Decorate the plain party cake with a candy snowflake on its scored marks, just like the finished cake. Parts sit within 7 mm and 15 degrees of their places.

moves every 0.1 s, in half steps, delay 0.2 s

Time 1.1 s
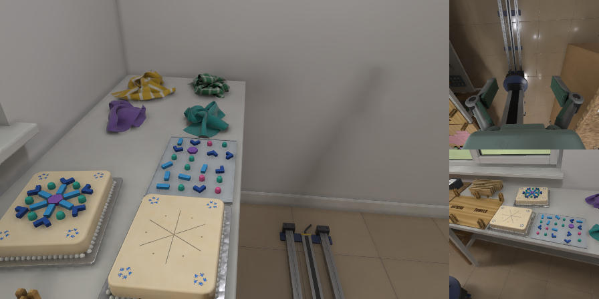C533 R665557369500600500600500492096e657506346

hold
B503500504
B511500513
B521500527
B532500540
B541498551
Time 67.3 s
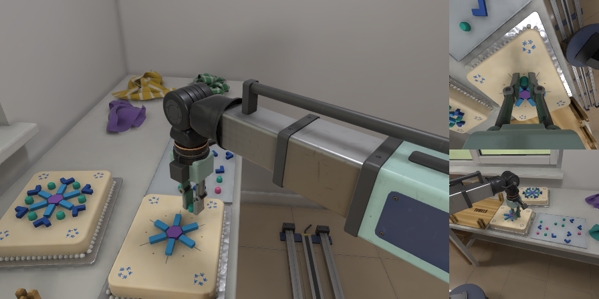C533 R489612369500600500583500444017e507554352

R498528498
R498522500
R500516500502500500506
hold
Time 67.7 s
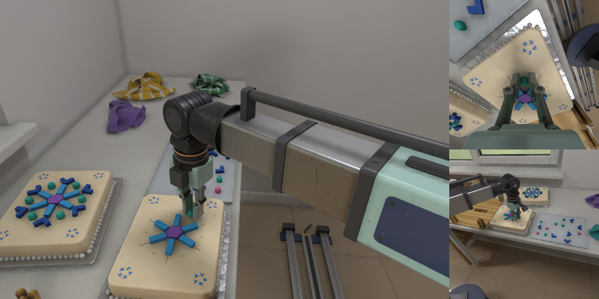C533 R489616369500600500583499444017e507558352

hold
R500500500
hold
R500496500
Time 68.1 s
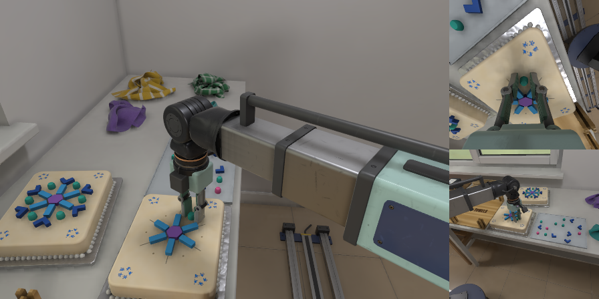C533 R489618369500600500583500444023e507559352

R500492500
R500480500
R499468504
R495460523500494500500
R491458551500486500500
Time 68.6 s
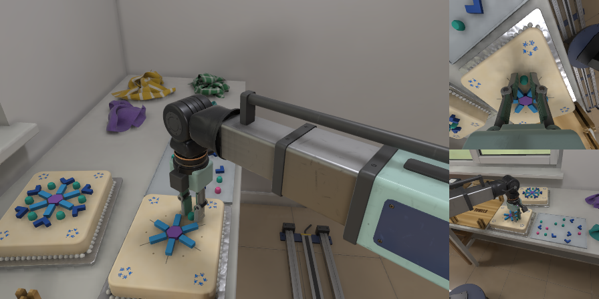C533 R489617369500600501583500444023e507558352

R486464587498478500500
R480474614498472500500
R476486634500468500500
R476494642500468500500
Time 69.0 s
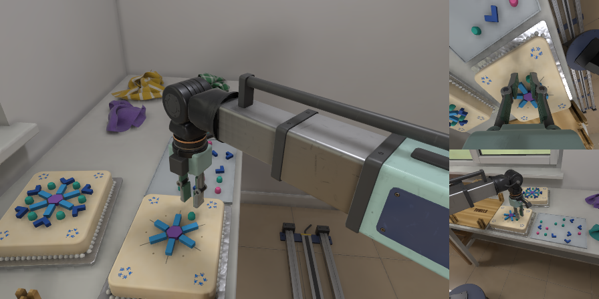C533 R488610376500600500586500449023e506553358

R476502644500468500500
R476508644500468500500
R476518642502466500500
R477528638502466500500
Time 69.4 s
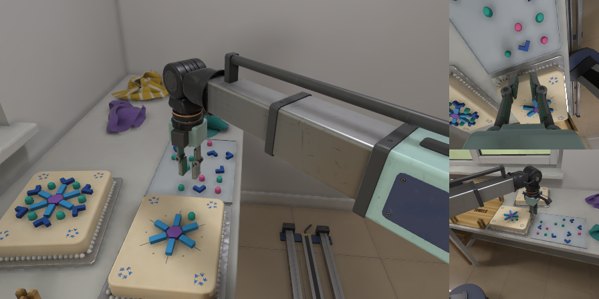C533 R484609398500600500594500465023e501551379

R480542625502470500500
R485556603500472500500
R489562571500480500500
R494558540500486500500
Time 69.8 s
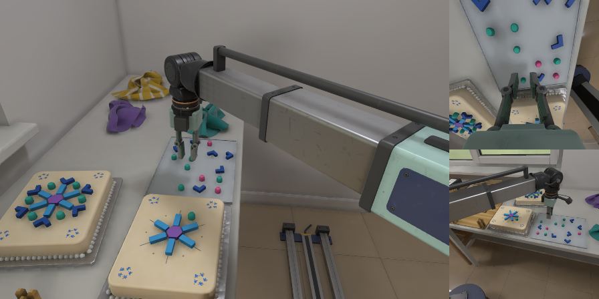C533 R481612420500600500598500483023e496555400

R496542518
R499526506
R500514502
hold
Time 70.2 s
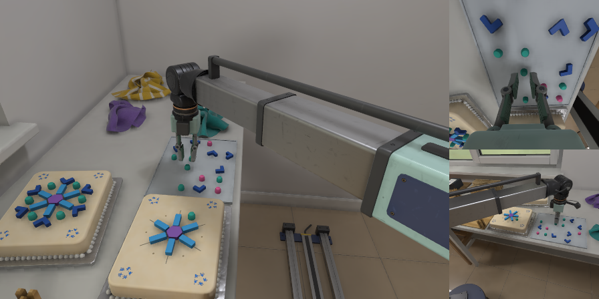C533 R479622429500600500600500492023e494563409

hold
hold
R500514500
R500528498
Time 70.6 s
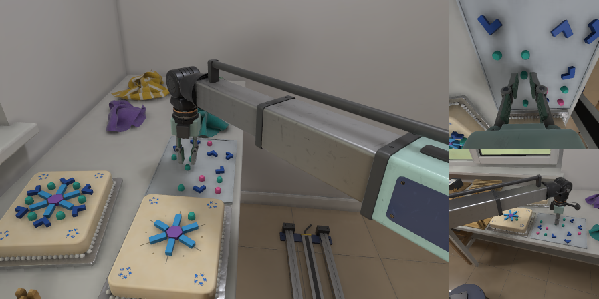C533 R479623429500600500600500493023e494564409

R500534498
R500528500
R500518500
hold
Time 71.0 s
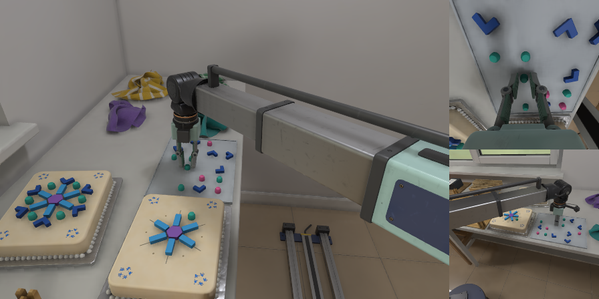C533 R479627429500600500600500492023e494567409

hold
R500500500500500500492
hold
hold
hold
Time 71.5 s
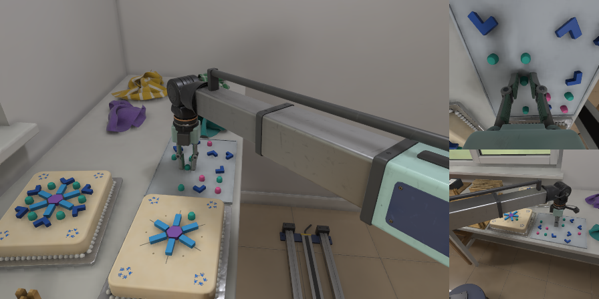C533 R479629429500600500600500492023e494569409

R500498500
R500488500
R500474500
R501456496500496500500
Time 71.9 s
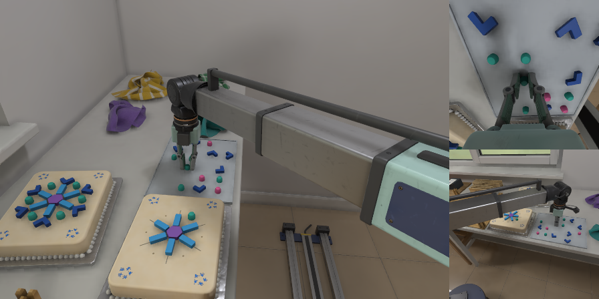C533 R479629429500600500600500492017e494569409

R500444488500490500500
R497434467500484500500
R493430443500480500500
R491438416500476500500
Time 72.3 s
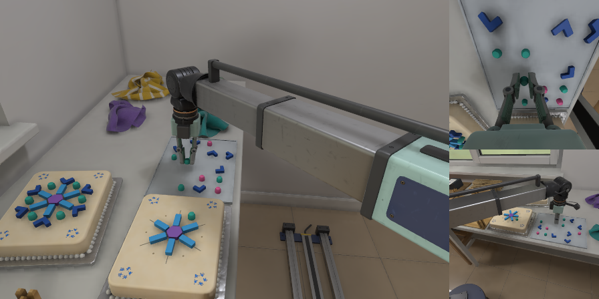C533 R479622428500600500600500495017e494564409

R491448396500472500500
R490462383500470500500
R489474377500470500500
R489482375500470500500
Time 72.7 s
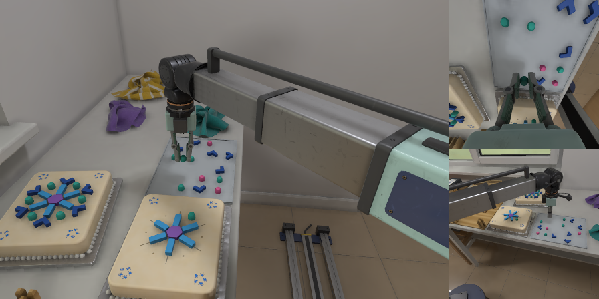C533 R478612415500600500600500509017e494555398

R487488375500470500500
R490492373500470500500
R487496375500472500500
R490500381498472500500
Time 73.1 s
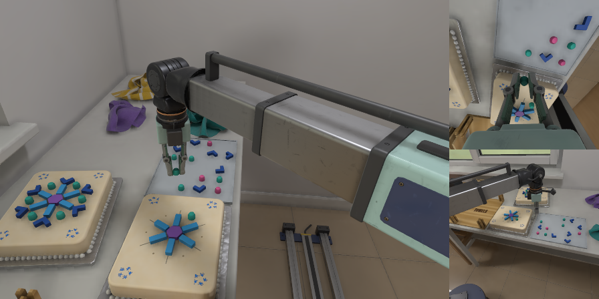C533 R476609395500600501597500526017e493552379

R491504394498476500500
R493512417498482500500
R494518440500488502500
R497518467
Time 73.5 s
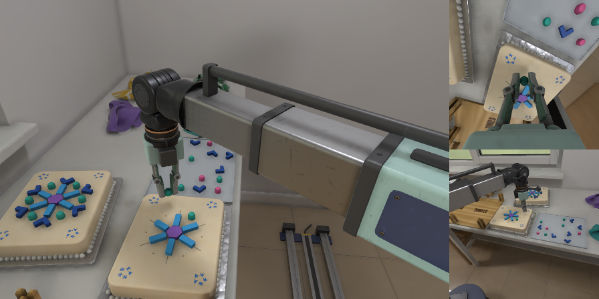C533 R474609376500600500592500540017e493552361

R497516483
hold
hold
hold
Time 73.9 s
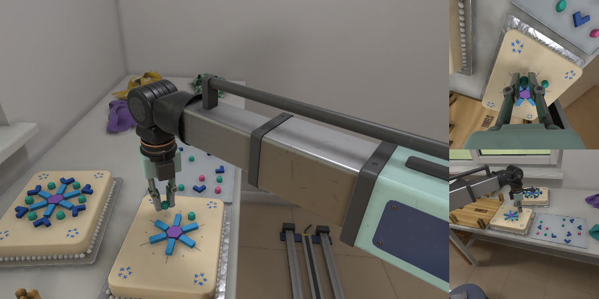C533 R473612370500600500590500543017e493554354

hold
R502512500
R502522500
R502528500
R500528500
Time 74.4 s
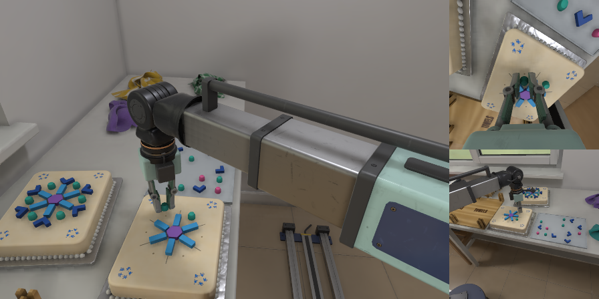C533 R473613370499600500590500543017e493555354

R500522500
R498516500500500498506
hold
R500504500
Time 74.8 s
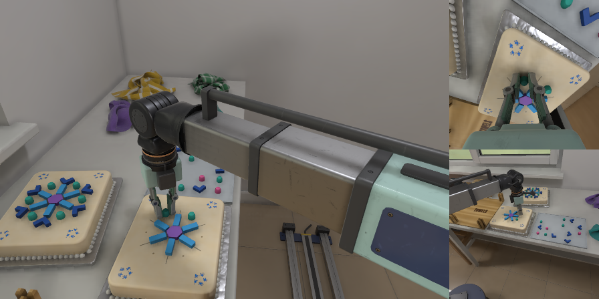C533 R473617370499600500590500543017e493558354

hold
hold
R500496500
R500492500
R500480500
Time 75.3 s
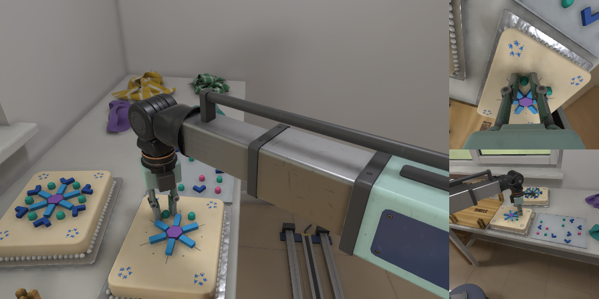C533 R473618370500600500590500543023e493559354

R499470504
R497460524500496500500
R496458550500494500500
R492464586500490500500
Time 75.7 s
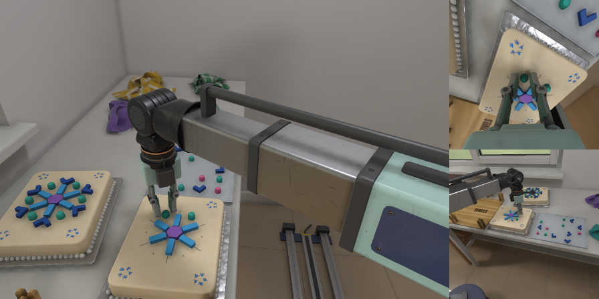C533 R473615370500600500590500543023e493557354

R488476614500488500500
R486486634500486500500
R485492640500486500500
R487496642500486500500
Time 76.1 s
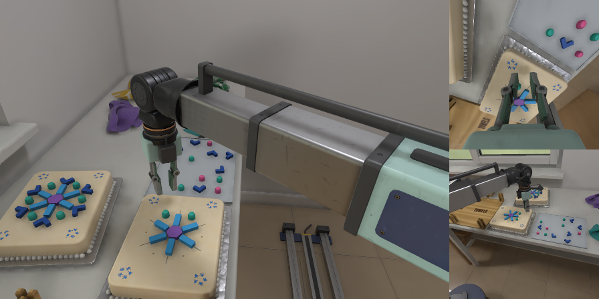C533 R472609384500600500588500548023e491552364

R487500642500486500500
R486506644500486500500
R486512644500486500500
R485520642500486500500
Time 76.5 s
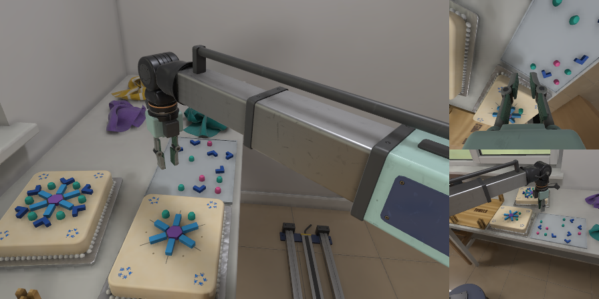C533 R470609407500600500583500555023e487551386

R487530638502486500500
R489542622502488500500
R490554604502488500500
R494558570
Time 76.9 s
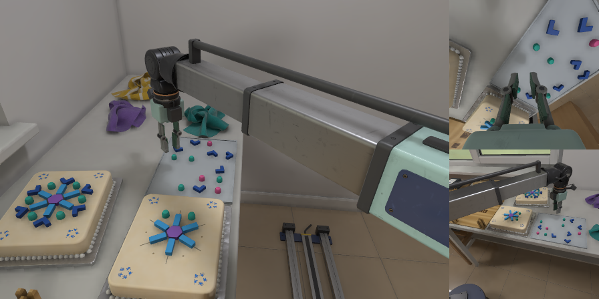C533 R468612430500600500579500562023e484554408

R495556542500494500500
R498540518
R499526506
R500514502
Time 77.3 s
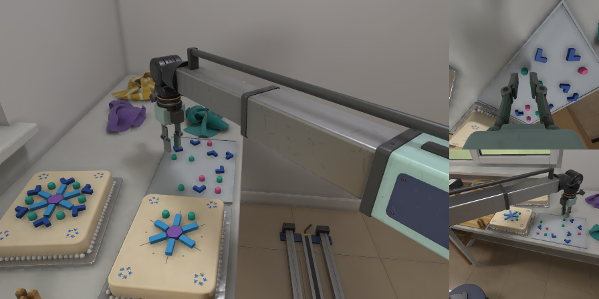C533 R467621441500600500576500565023e482561421

hold
hold
hold
R500514500
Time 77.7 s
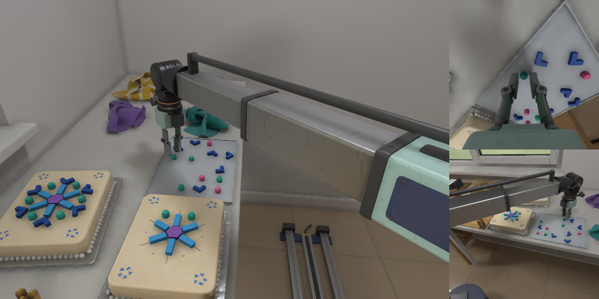C533 R467623442500600500576500565023e482565422

R500528500
R500534500
R500528500
hold
hold
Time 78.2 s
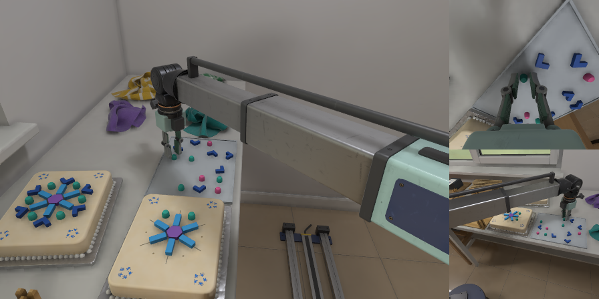C533 R467627442500600500576500565023e482567422

R500504500
R500502500500500500492
hold
hold
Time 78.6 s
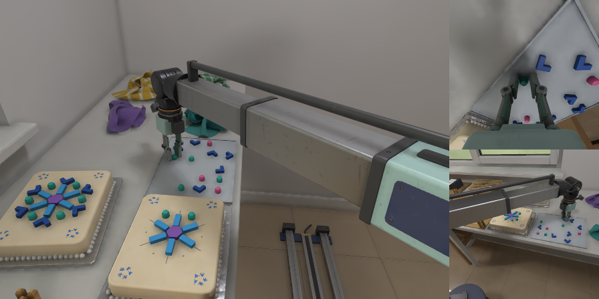C533 R467629442500600500576500565023e482569422

hold
R500498500
R500488500
R500474498
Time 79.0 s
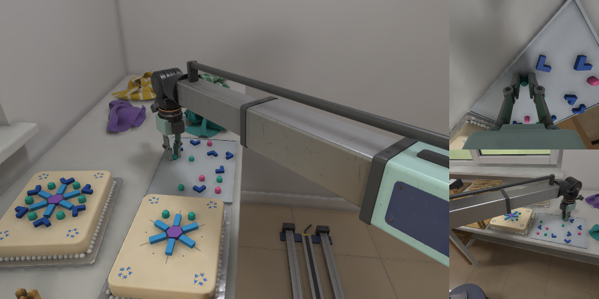C533 R467629442500600500576500565016e482569422

R499456494500496500500
R499444484500490500500
R498436461500482500500
R497436434500476500500
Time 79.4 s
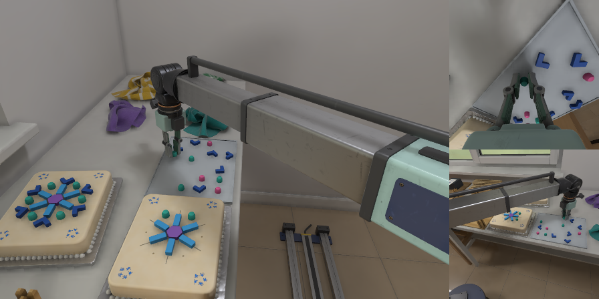C533 R467624441500600500575500566016e482566422

R497444405500472500500
R499452387500470500500
R499464377500468500500
R498474371500466500500
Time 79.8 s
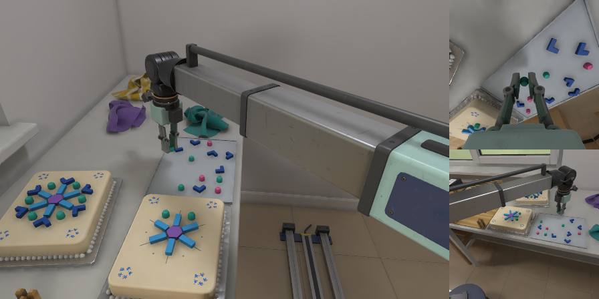C533 R466615430500600500566500575016e482558413

R496480371500466500500
R497484369500466500500
R497488369500466500500
R497492367500466500500
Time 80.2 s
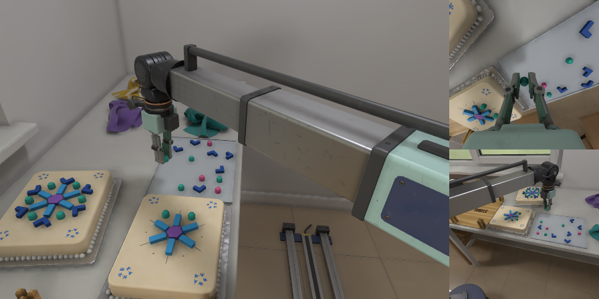C533 R466610410500600500550500586016e483553394

R497494367498466500500
R497496367498466500500
R497498367498466500500
R497502369500468500500
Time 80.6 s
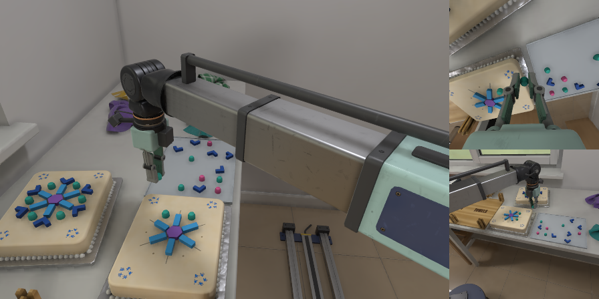C533 R465609388500600500533500594016e484552374

R497504377500470500500
R499506389500472500500
R498512414498478500500
R499518436498486500500
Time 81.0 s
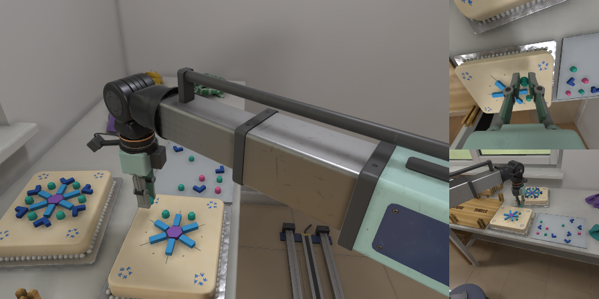C533 R464609367500600501516499599016e484552354

R499518465
R499514484
R499508494
hold
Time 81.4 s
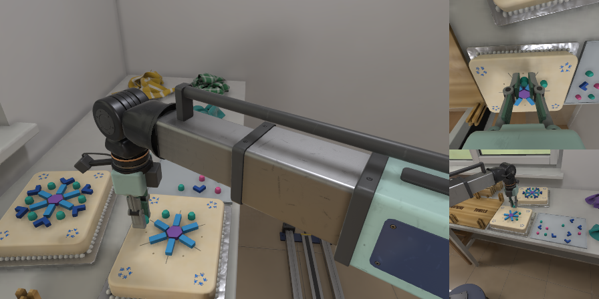C533 R464611357500600500508500600016e485553344

hold
hold
R500512500
R502522500
R502530500
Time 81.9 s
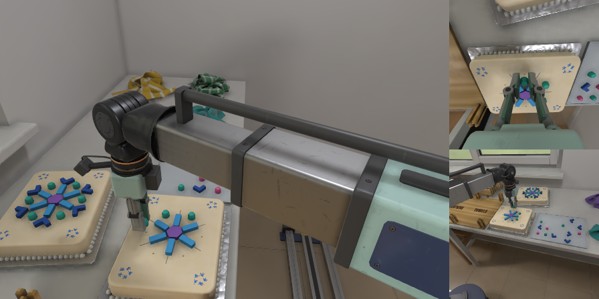C533 R464612357500600500508500600016e485554343

R502528500
R500522500
R500514500500500502506
R500508500
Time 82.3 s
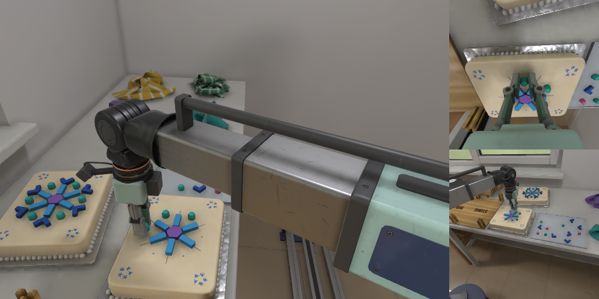C533 R464616357500600500508500600016e485558343

R500504500
hold
hold
R500496500
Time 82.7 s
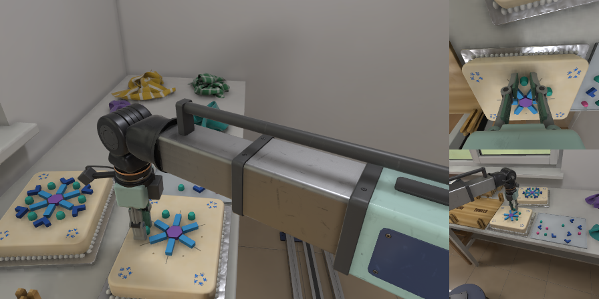C533 R464618357500600500508500600023e485559343

R500492500
R500480500
R502470502
R512462519
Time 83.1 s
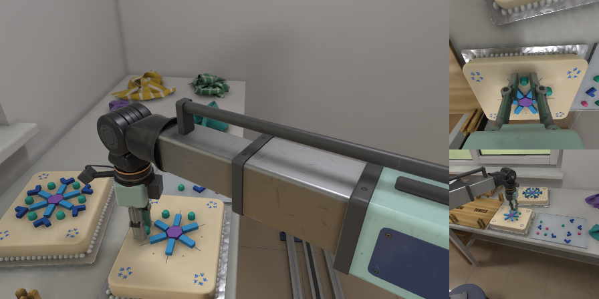C533 R464617357500600500508500600023e485559343

R528458541
R549464569
R564474593
R574484607
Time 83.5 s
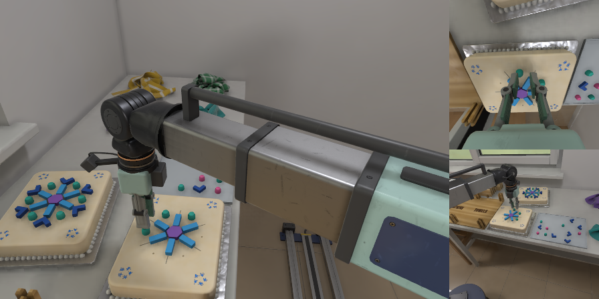C533 R467611361500600500508500600023e487554345

R578492614
R578498614
R580502617
R580506617502500498500
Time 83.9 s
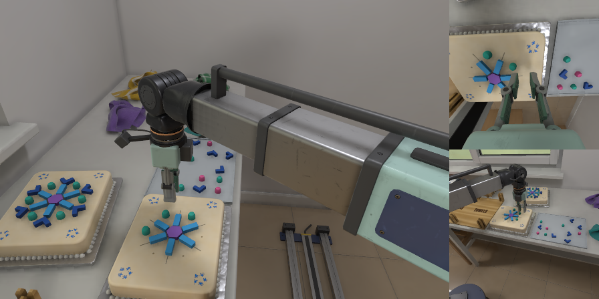C533 R479608378499600499508501600023e496551359

R580512615
R578520614
R577530610
R569542600
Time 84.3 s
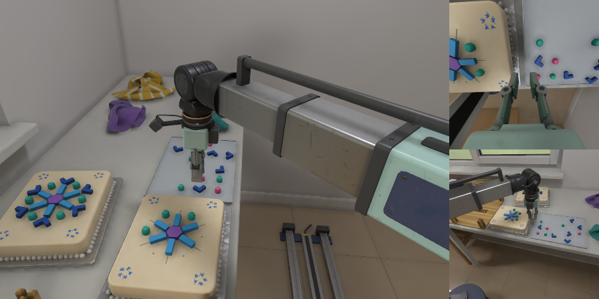C533 R491610396500600500508500600023e507552375

R558554584
R539558557
R522554533
R509542514
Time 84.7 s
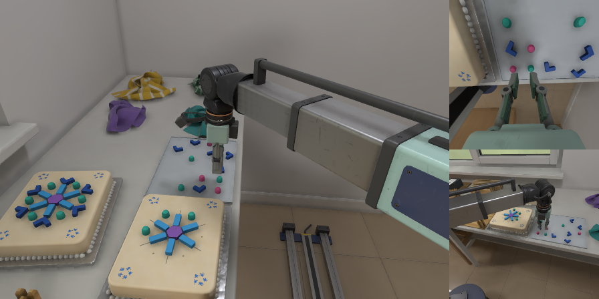C533 R502617412500600500507500600023e516557390

R503526505
R502512502
hold
hold
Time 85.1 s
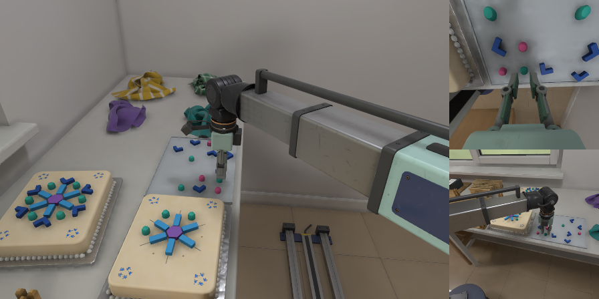C533 R504623415500600500508500600023e518564394

hold
R500516500
R500530500
R500534500
R500528500
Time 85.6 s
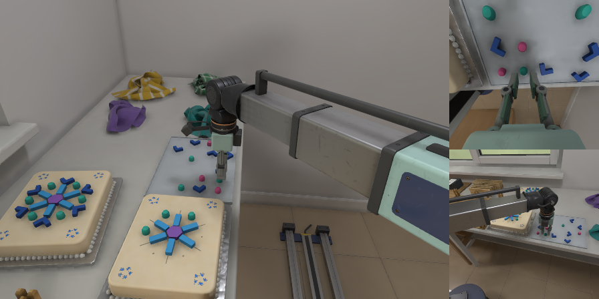C533 R504624415500600500508500600023e518564394

R500516500
hold
hold
R500500500500498500492
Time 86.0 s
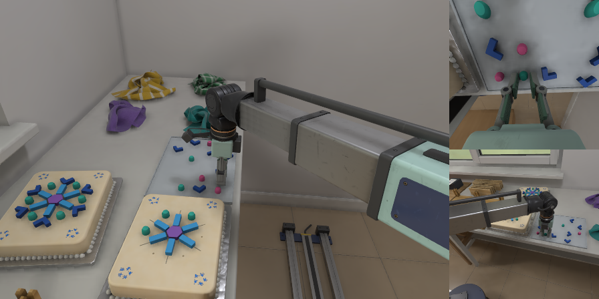C533 R504629415500600500508500600023e518569394

R500500500
hold
hold
R500498500
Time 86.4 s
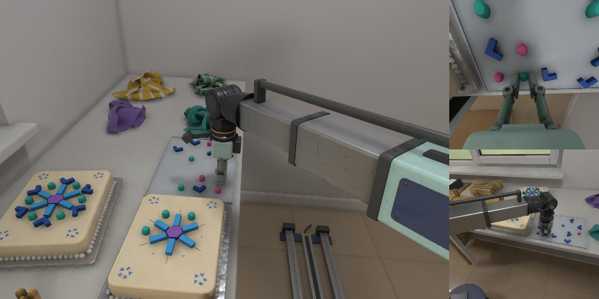C533 R504629415500600500507500600017e518569394

R500488500
R500474500
R499458496
R499444487
R495434466
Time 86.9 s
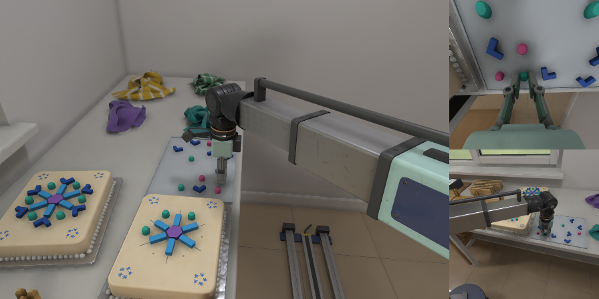C533 R504627415500600500507500600017e518568394

R494430442
R489436414
R488448393
R486462383
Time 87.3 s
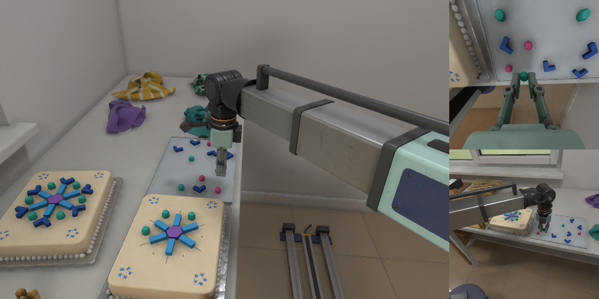C533 R504618411500600500507500600017e518559390

R485474376
R483482374
R484488372
R484492370
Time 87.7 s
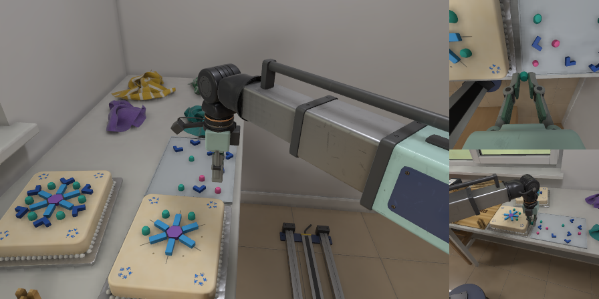C533 R501610393500600501507499600017e517553373

R484496372
R486500381
R488506393
R491512416
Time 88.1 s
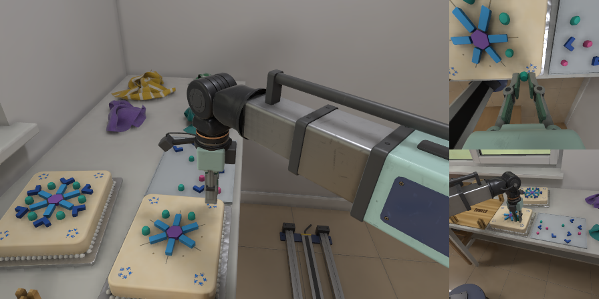C533 R499609372500600501507499600017e516551353

R492518439
R495518466
R497516483
hold
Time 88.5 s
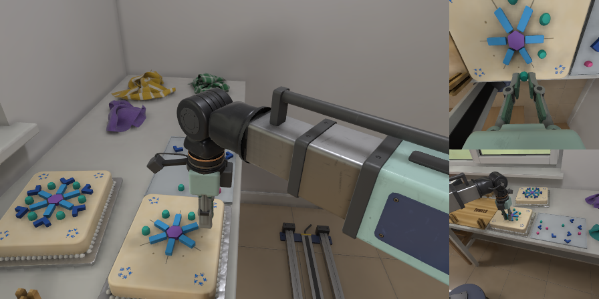C533 R497610357500600501507499600017e516553340

hold
hold
hold
R502510500
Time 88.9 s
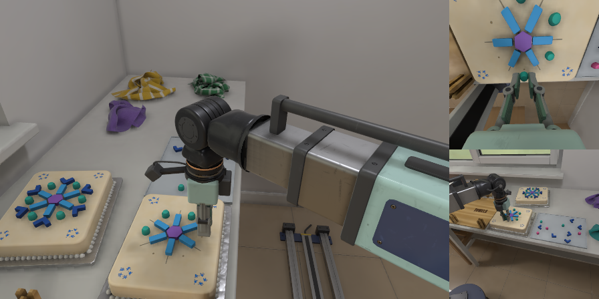C533 R496612355500600500507500600017e515554338

R504522499
R504528499500502500500
R502528498
R500522500
R500516500500500500506
